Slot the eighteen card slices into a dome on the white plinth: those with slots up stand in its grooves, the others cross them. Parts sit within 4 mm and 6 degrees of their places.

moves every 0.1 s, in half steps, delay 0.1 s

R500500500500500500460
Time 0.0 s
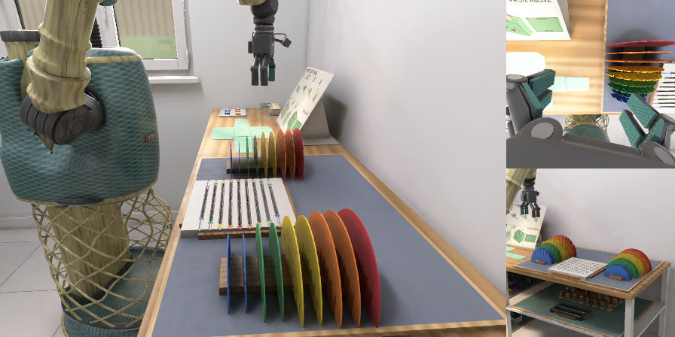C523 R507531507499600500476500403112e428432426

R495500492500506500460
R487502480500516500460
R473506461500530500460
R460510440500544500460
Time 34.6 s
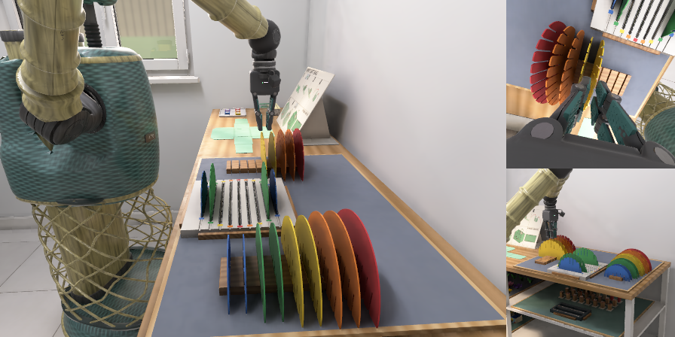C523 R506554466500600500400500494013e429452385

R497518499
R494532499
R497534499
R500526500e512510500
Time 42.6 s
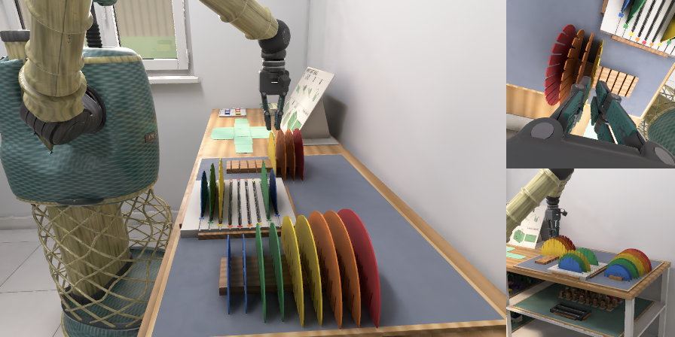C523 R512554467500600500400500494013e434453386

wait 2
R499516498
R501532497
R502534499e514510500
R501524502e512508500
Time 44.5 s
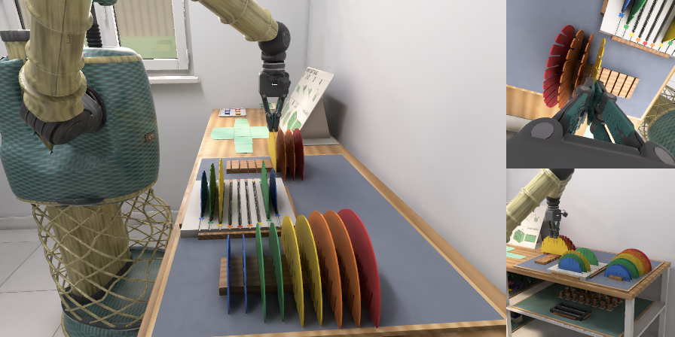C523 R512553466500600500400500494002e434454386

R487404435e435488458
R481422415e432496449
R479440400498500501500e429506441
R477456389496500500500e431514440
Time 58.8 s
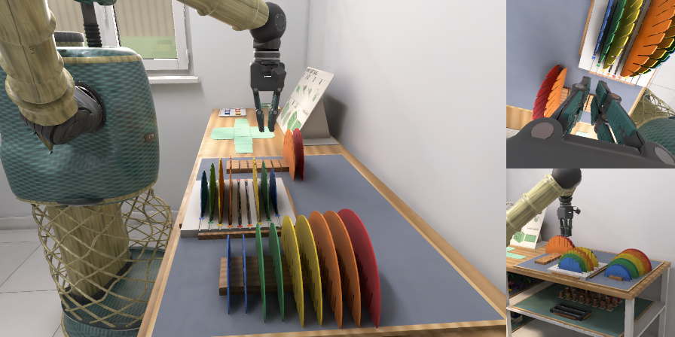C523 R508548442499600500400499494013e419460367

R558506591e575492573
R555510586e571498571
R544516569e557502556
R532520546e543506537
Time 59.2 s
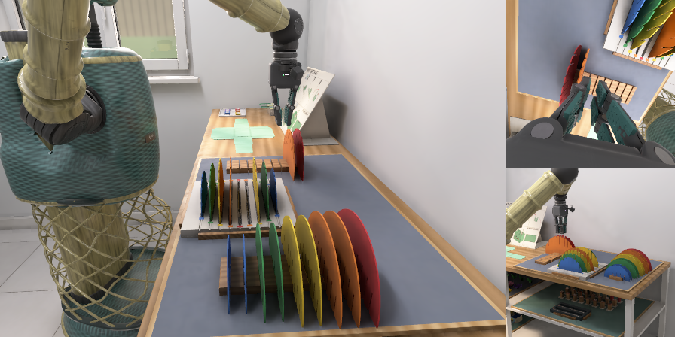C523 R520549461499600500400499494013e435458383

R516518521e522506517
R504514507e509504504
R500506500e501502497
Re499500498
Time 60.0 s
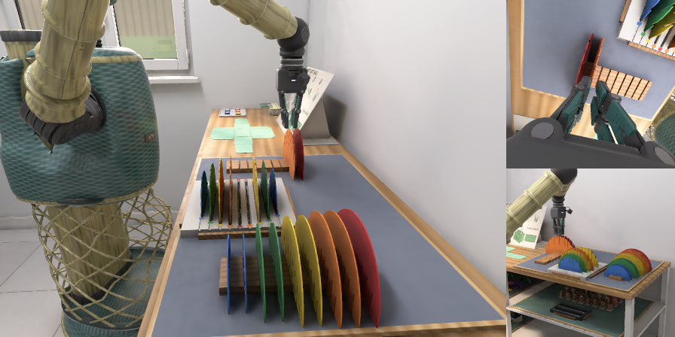C523 R525553467500600500400500494013e441459388

R503532501e512512500
R501524502e509510499
R497514499e503506498
R496506500e501502497
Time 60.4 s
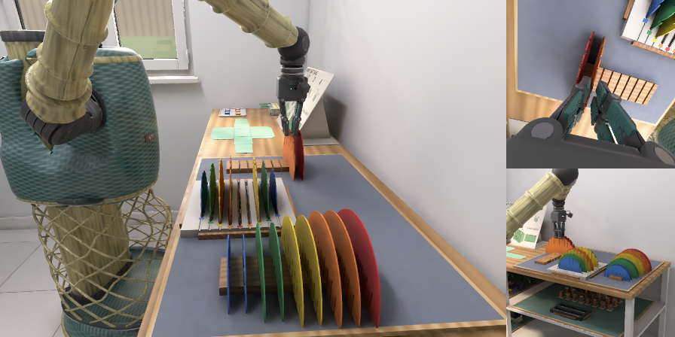C523 R525559467500600500400500494013e444461388

hold
hold
R500500500500500500487
hold
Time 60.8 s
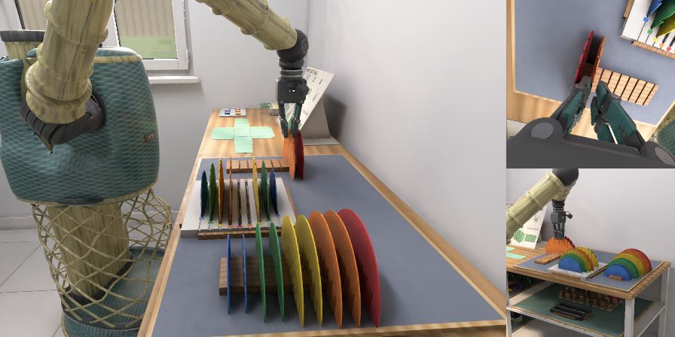C523 R524560467500600500400500494013e444461388

hold
hold
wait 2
R501472502
R499440498e480482498
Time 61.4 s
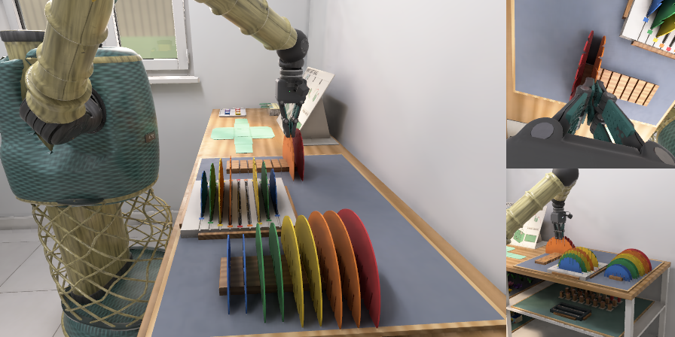C523 R524560467500600500400500494002e444461388

R491408487e462476489
R483392470e447472479
R474394448498500501500e435474465
R464406428e428482454
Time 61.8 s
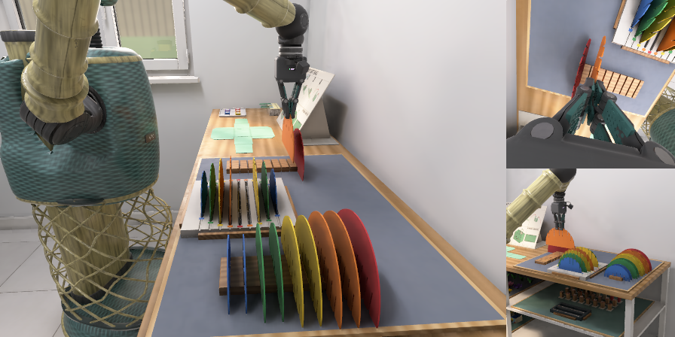C523 R523543464500600500400500494002e436456386

R456424412497500499500e421492443
R450438399e417500437
R447454391497500502500e417510432
R445470388497500502500e418518431
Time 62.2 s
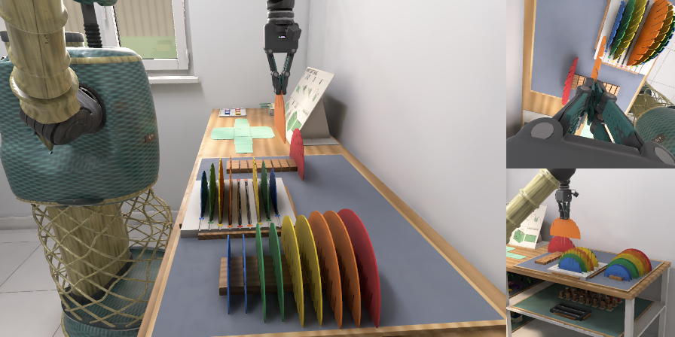C523 R514525446501600499400501494002e418454373

R446486385e418528431
R444498386496500500500e421536432
R445522388e425546431
R452546398e436552437
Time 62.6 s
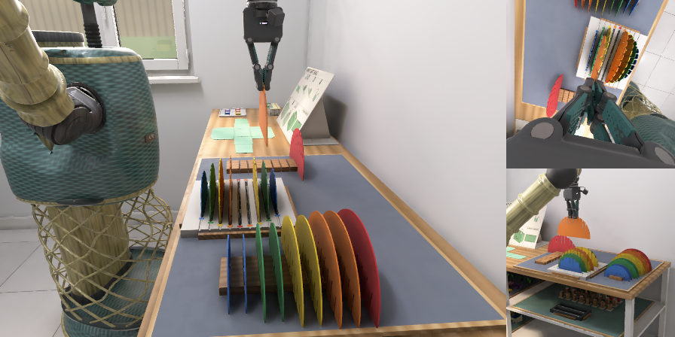C523 R502521421501600498400501494002e400460358

R468582431e463552450
R485606465e492546465
R495602489e509532480
R497582499498500501500e513524487
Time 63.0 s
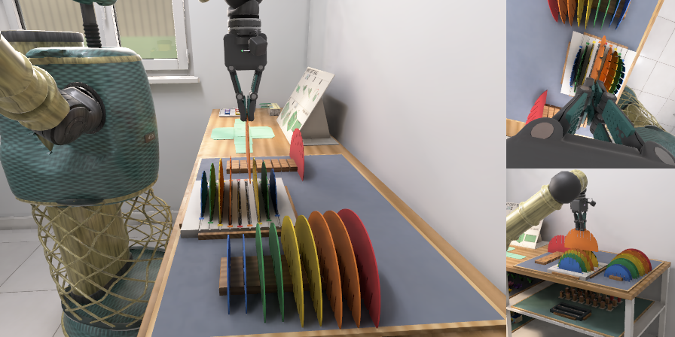C523 R495536406500600497400500494002e391471346

R498554501e512516492
R500534500e507510496
R501520502e503506498
R499512503e502504499
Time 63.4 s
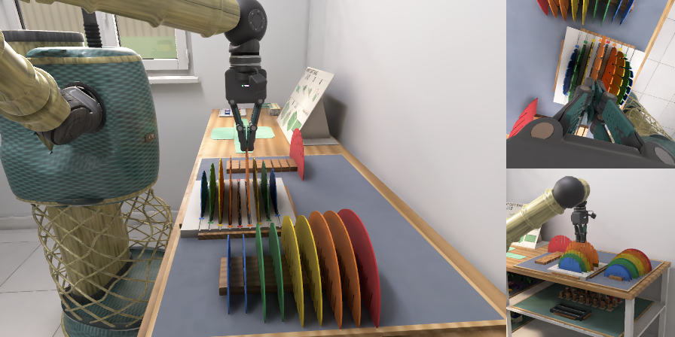C523 R495550405500600496400500494002e393474345

Re501502497
R500502500
hold
hold
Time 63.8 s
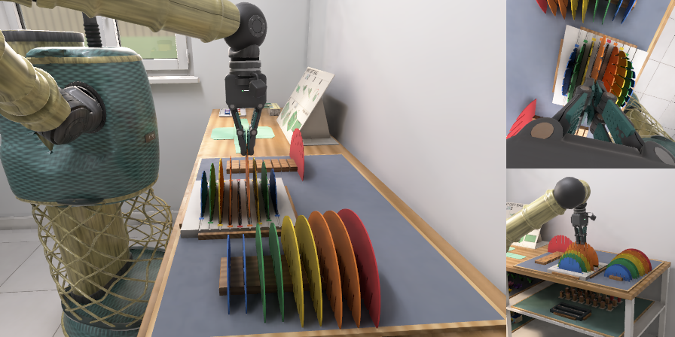C523 R495552405500600496400500494002e394475344

hold
R499498503
hold
hold
hold
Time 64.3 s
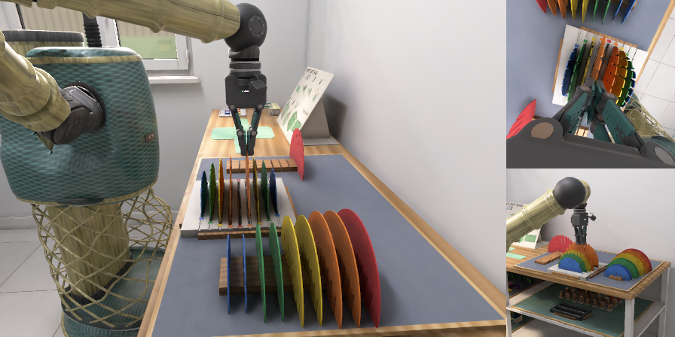C523 R495552405500600496400500494002e394475344

R500506500
R499514503
R499518503
R500516504
R499510510
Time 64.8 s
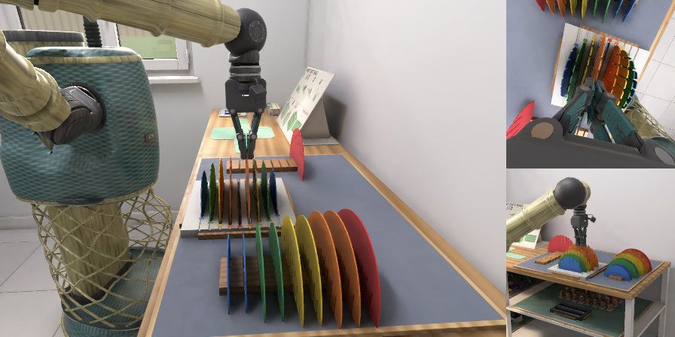C523 R494554406500600496400500494002e395475344

R500508514502500499500
R500508507504500500500
R501512497504500500500
R500514496507500500500
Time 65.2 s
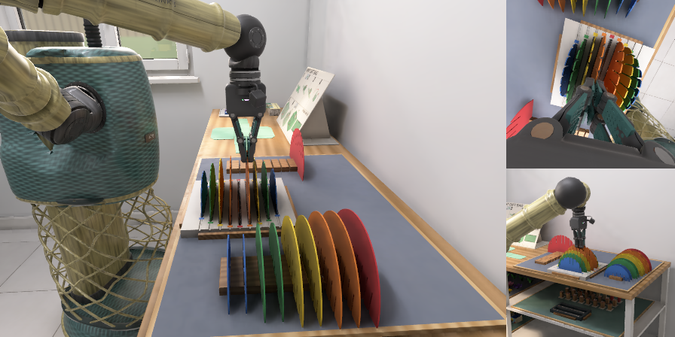C523 R494556407500600497400500494002e395475344

R500512493
R500506496
Re500508496
hold
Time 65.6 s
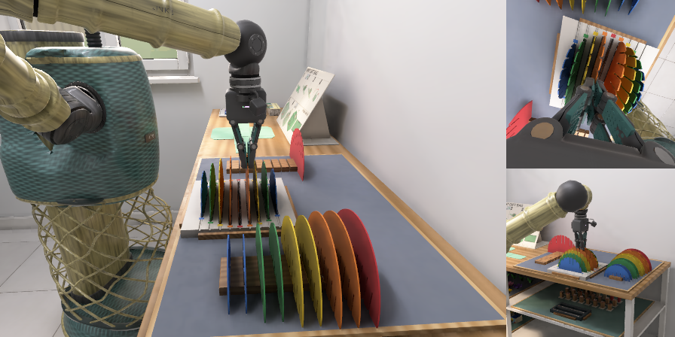C523 R494559406500600501400500494002e395478342

hold
R501500502500500500510
R501500502500500500507
hold
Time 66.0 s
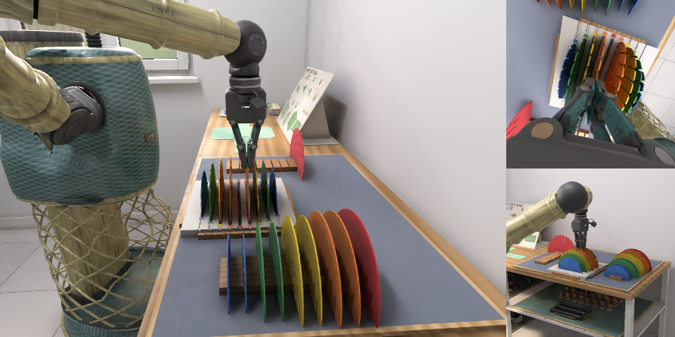C523 R495559406500600501400500494003e395479342

hold
hold
hold
hold
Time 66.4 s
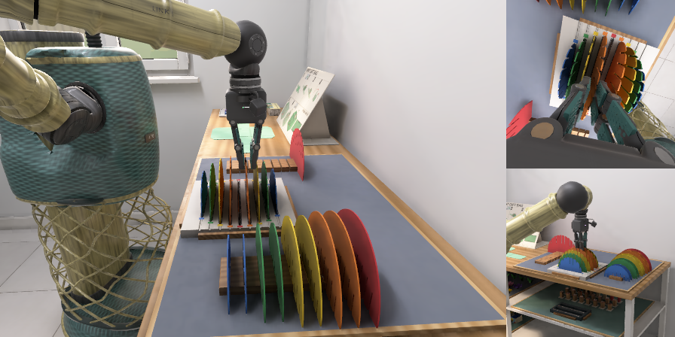C523 R495559406500600501400500494013e395479342

hold
R499472503
R505448511
R527448549e534462535
R550466586e573452555
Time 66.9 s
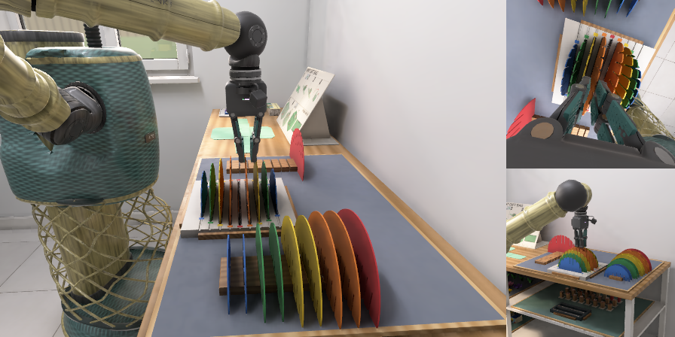C523 R495554407500600501400500494013e394476343

R563482607498500501500e593452569
R564486608e595458575
R560490606e592466577
R563494609e588470579
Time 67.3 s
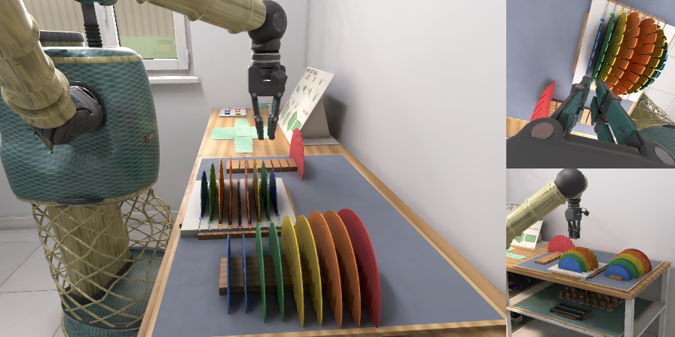C523 R507548427500600500400500494013e412466357

R563498609e588478582
R562500608e585484581
R561504603e580490582
R557510597e574498579
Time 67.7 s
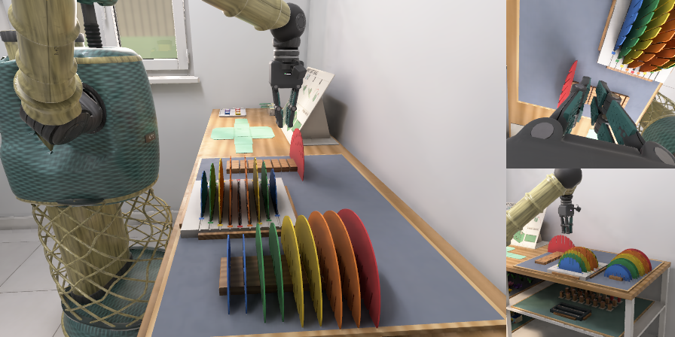C523 R520547450499600499400499494013e431461375

R543518575e559504559
R528522548e541508538
R514520522e522508517
R503514505e508506505
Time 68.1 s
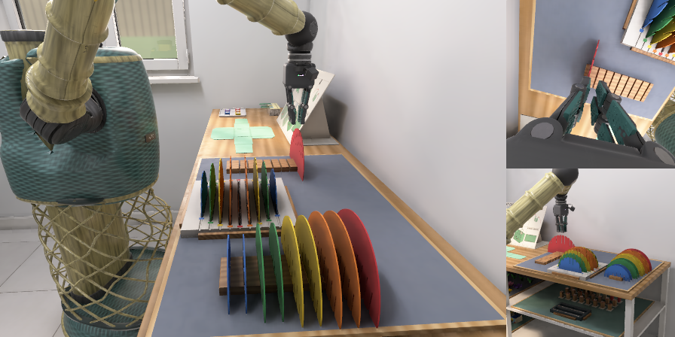C523 R530551467499600500400499494013e444461389

R500506500e502502499
Re502502499
hold
hold
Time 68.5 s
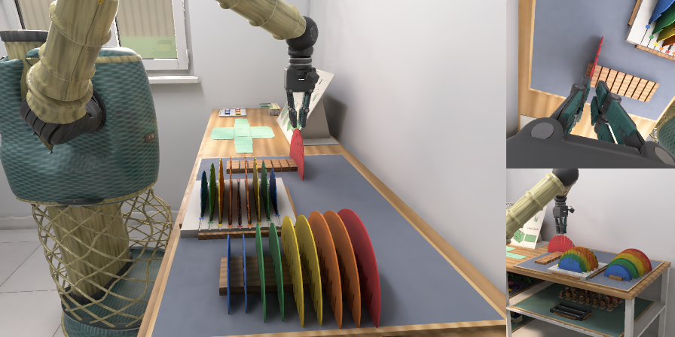C523 R531553468500600500400500494013e445461389

hold
R502514499
R506528498498502501500
R504532500
R500526500500500500500e510512496
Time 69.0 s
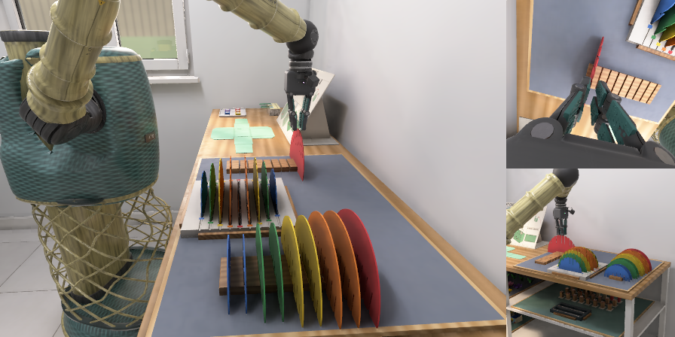C523 R531556467500600500400500495013e447462390

R496514500
R497506499
R498500501
hold
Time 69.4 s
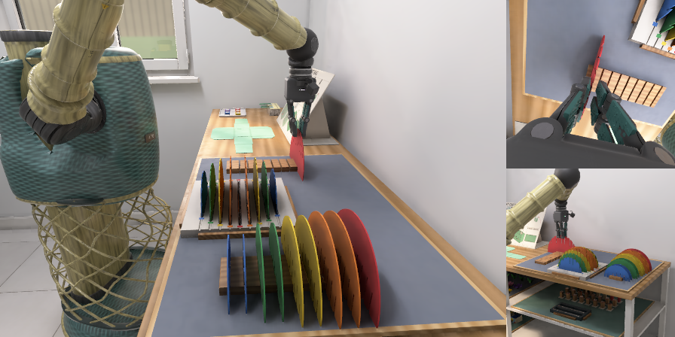C523 R531559467500600500400500495013e448464389

R500500500500500500487
hold
hold
hold
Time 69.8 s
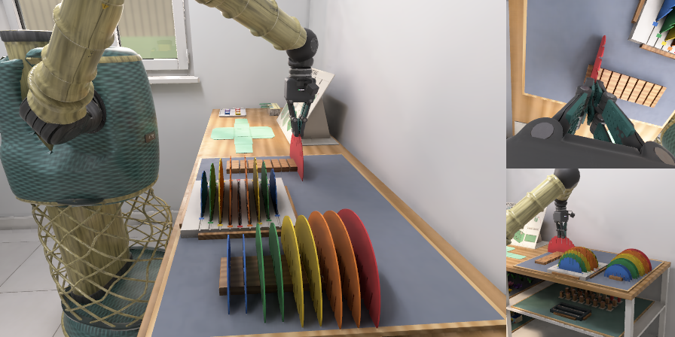C523 R531560467500600500400500495002e448464389

hold
hold
R500472500
R499442498e480482498
R491412489e465476489
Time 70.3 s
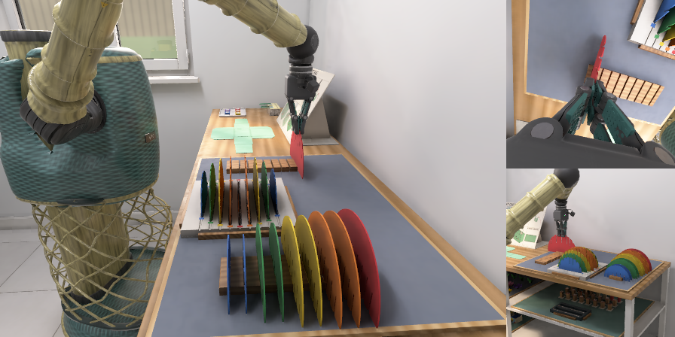C523 R531556467499600500400499495002e447463390

R481400474e452470481
R468398454e439470468
R459410439e432478456
R450428425497500499500e425486446
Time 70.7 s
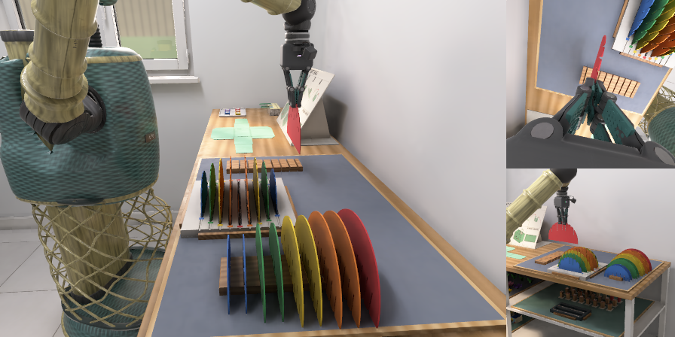C523 R526535460500600500400500495002e437457385

R445442417e422494441
R440454413e420502437
R438464407e418508434
R436476403497500502500e418516434
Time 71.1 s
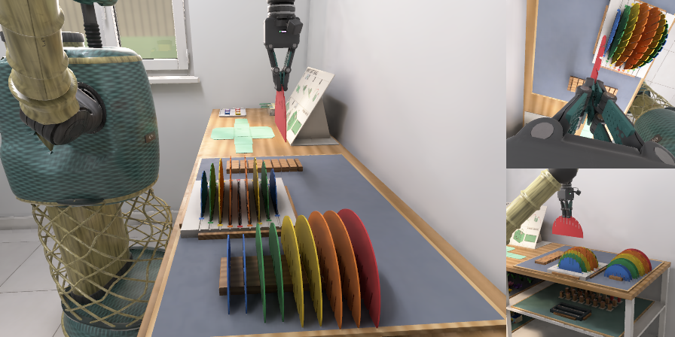C523 R514523442501600499400501494002e420455372

R435486402e418524434
R435496402e418532434
R435508402498500501500e419540436
R438528407e423550435
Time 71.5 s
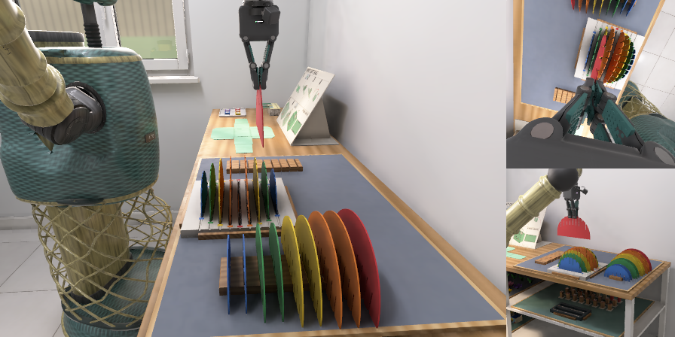C523 R500520421501600498400501494002e401460357

R443550415497500502500e435556439
R465580444e463552453
R483602473e490544469
R496598493e506532480
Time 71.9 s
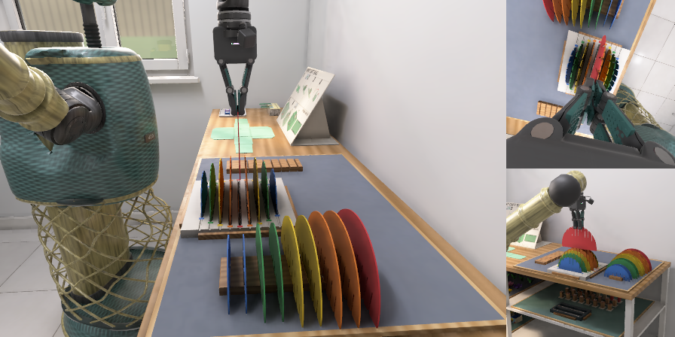C523 R490533406501600497400500494002e388472345

R500580500e510524486
R498554501e508518490
R500534500
R500518500
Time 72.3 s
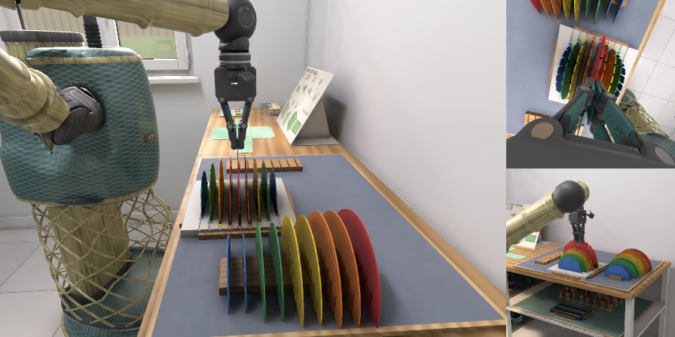C523 R490549405500600497400500494002e389478342

R499510503
R499506503
hold
hold
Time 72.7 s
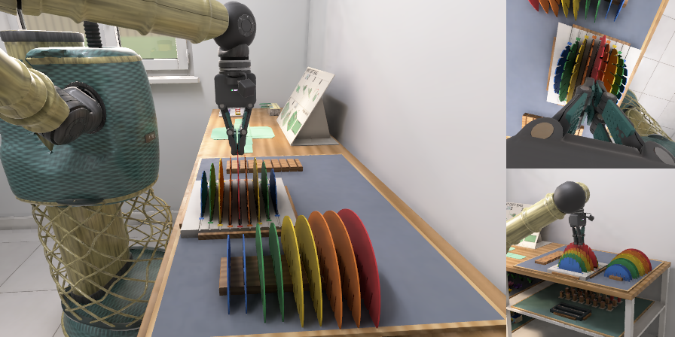C523 R489551405500600497400500494002e390478341

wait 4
R501506502
R499512503500498500500
R499516503
R499516506
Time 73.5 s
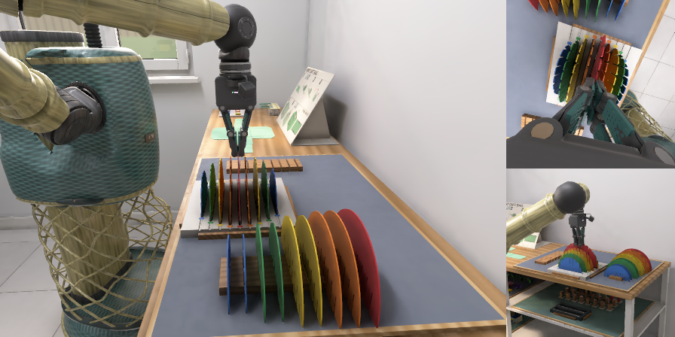C523 R490552405500600497400500494002e390479341

R500512512
R500508514502500499500
R500508507
R499512498506500498500
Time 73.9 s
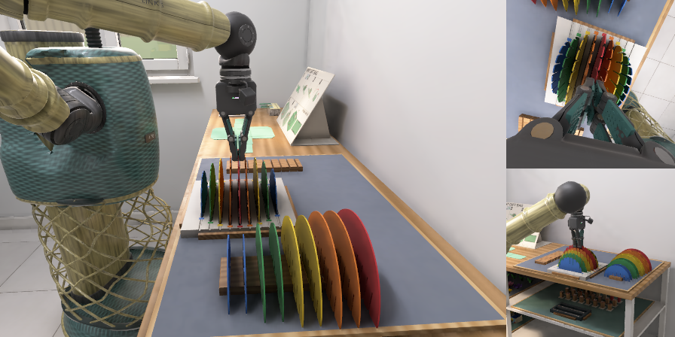C523 R490555407500600497400500494002e391478341

R500514493507500500500
R500514493506500501500
R501508497503500501500
hold
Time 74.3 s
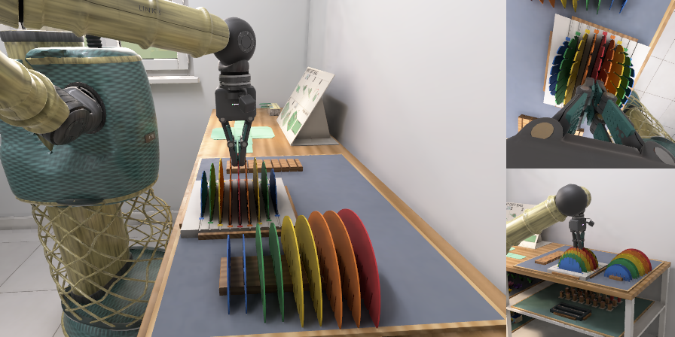C523 R490558406500600500400500494002e391481340

hold
hold
R500498500500500500510
R500498500500500500507
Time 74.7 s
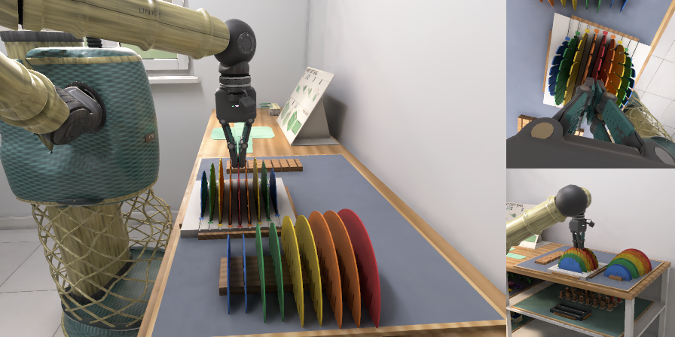C523 R490558406500600500400500494003e390481340

hold
R499500503
Re502506496
hold
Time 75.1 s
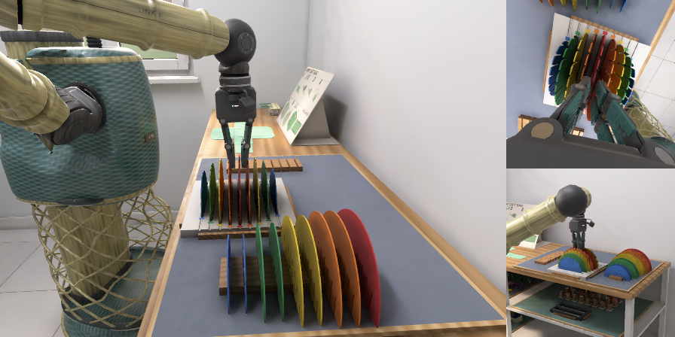C523 R490558406500600501400500494013e390481340

hold
hold
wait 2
R500472500
R500448493
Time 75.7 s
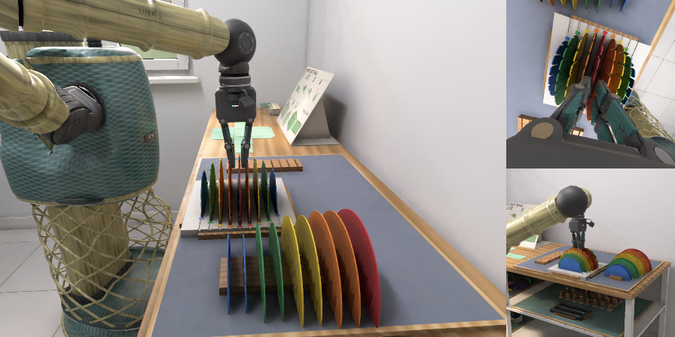C523 R489558406500600501400500494013e391482339

R498452459e471506492
R498474418e459532476
R498490397e456542471
R497498395e459542474
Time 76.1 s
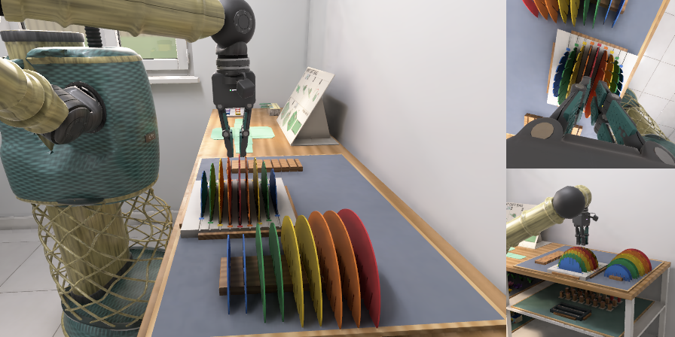C523 R489550397500600501400500494013e384484337

R498502400e463542476
R498506400e467542478
R497512395e469538482
R497516395e473536484
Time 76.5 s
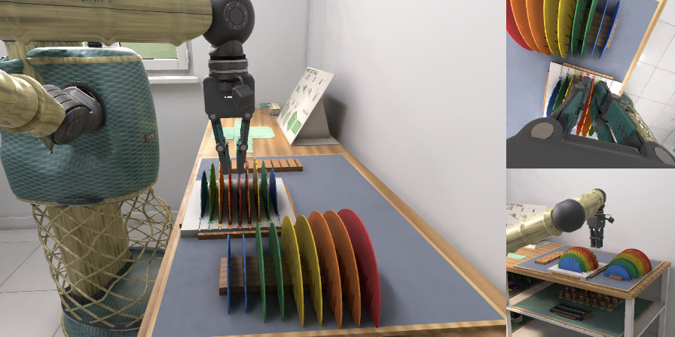C523 R489550374500600501400500494013e376493331

R498522400496500500500e479536485
R497530407e481536486
R499540432
R500542460
